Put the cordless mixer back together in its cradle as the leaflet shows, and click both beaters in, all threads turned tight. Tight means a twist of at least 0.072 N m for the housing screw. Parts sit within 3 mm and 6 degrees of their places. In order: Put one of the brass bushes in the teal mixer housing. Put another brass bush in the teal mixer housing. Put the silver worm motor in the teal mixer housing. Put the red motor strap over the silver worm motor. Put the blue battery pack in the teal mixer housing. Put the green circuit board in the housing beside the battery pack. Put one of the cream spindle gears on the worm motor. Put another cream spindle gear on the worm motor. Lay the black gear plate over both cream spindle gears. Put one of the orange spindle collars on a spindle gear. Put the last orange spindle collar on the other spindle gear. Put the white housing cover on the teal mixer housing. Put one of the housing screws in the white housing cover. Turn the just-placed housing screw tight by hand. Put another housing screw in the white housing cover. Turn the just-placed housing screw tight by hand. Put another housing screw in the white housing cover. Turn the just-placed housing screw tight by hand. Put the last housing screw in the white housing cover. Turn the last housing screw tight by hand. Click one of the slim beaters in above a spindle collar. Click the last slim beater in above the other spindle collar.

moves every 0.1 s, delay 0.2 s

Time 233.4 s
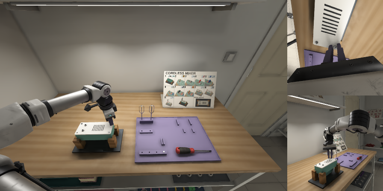C537 R452626351501600500441500581014e415549271

hold
R500500500500500500486
hold
hold
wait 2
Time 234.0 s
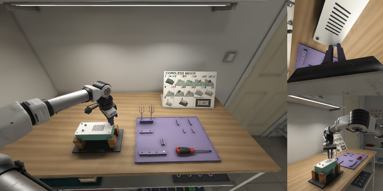C537 R452626351500600500432500573014e415549271

hold
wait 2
R500500500500513500500
R500500500500537500500
R500500500500555500500
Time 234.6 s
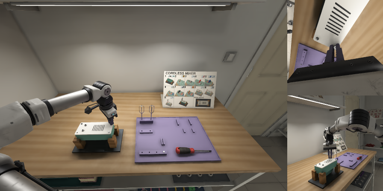C537 R452626351500600500433500574008e415550271

R500500500500561500500
R500500500500561500500
R500500500500561500500
R500500500500561500500
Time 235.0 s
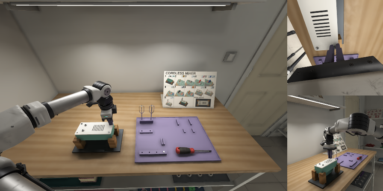C537 R453626351500600500505500600008e413555271

R500500500500561500500
R500500500500562500500e496516500
R500500500500562500500
R500500500500561500500
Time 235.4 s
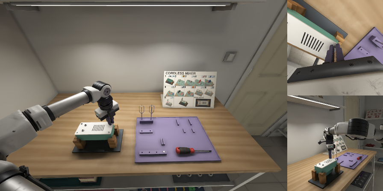C537 R453626351500600500581500559008e411561271

R500500500500561500500
R500500500500561500500
R500500500500562500500
R500500500500562500500
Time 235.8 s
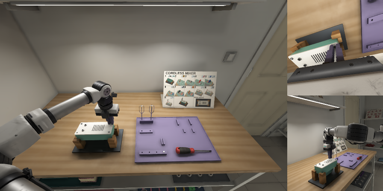C537 R452626351500600499599500485008e410565271

R500500500500561500500
R500500500500561500500
R500500500500561500500
R501500500500562500500
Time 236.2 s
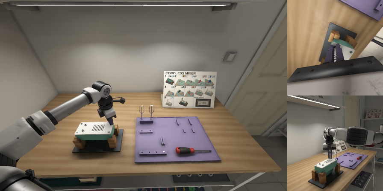C537 R452626351500600500549499413008e410568272

R501500500500562500500
R501500500500561500500
R500500500500561500500
R500500500500562500500e499509500
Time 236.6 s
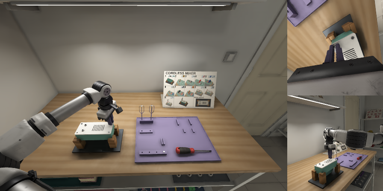C537 R453626351500600500453500412008e410572272

R500500500500562500500
R500500500500561500500
R500500500500561500500
R500500500500548500500
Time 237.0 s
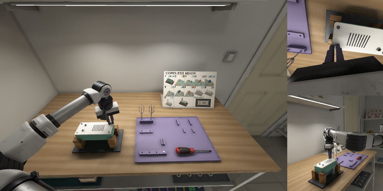C537 R453627351500600500404500471008e409575272

R500500500500524500500
hold
hold
R500500500500500500510
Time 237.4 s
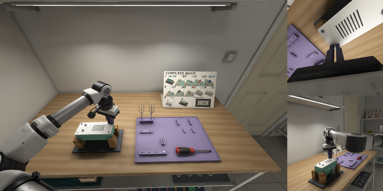C537 R453627351500600500407500536008e409576272

R500500500500500500506
hold
hold
R500500500500496500500
R500500500500477500500
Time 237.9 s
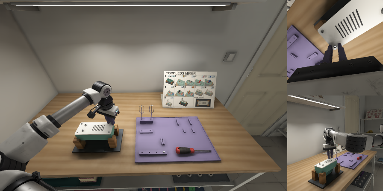C537 R453627351500600500407500536014e409576272

R500500500500455500500
R500500500500444500500e500499500
R500500500500442500500
R500500500500442499500
